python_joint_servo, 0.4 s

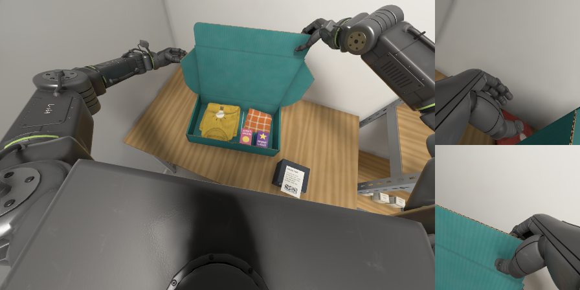R joints 76 50 -71 92 62 -43 55, 661 -167 1179, 23 47 -85, 97 -1 26, 14, tips 13 26 104, 18 53 105, 3 53 105, -10 53 102, -23 55 92. L joints 71 44 -96 47 9 41 160, 684 260 1064, 11 -97 -20, -98 -15 16, 34, tips 13 -16 104, 18 -63 105, 3 -62 105, -10 -63 102, -23 -65 92. Torso joints 844. Base. Camera 114 11 1490, 40 7 -91, 18 -98 0
right.servo_j([1.331, 0.866, -1.239, 1.614, 1.084, -0.747, 0.952])
right.gripper.move(0.014)
right.move_thumb(0.013, 0.026, 0.104)
right.move_index(0.018, 0.053, 0.105)
right.move_middle(0.003, 0.053, 0.105)
right.move_ring(-0.010, 0.053, 0.102)
right.move_little(-0.023, 0.055, 0.092)
left.servo_j([1.232, 0.773, -1.677, 0.822, 0.150, 0.717, 2.797])
left.gripper.move(0.034)
left.move_thumb(0.013, -0.016, 0.104)
left.move_index(0.018, -0.063, 0.105)
left.move_middle(0.003, -0.062, 0.105)
left.move_ring(-0.010, -0.063, 0.102)
left.move_little(-0.023, -0.065, 0.092)
torso.move(0.844)
base.move(0.000, 0.000, 0.000)

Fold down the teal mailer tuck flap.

right.servo_j([1.331, 0.867, -1.239, 1.613, 1.087, -0.746, 0.949])
right.gripper.move(0.003)
right.move_thumb(0.013, 0.032, 0.104)
right.move_index(0.018, 0.047, 0.105)
right.move_middle(0.003, 0.046, 0.105)
right.move_ring(-0.010, 0.043, 0.103)
right.move_little(-0.023, 0.047, 0.092)
left.move_thumb(0.012, -0.016, 0.104)
left.move_index(0.018, -0.062, 0.105)
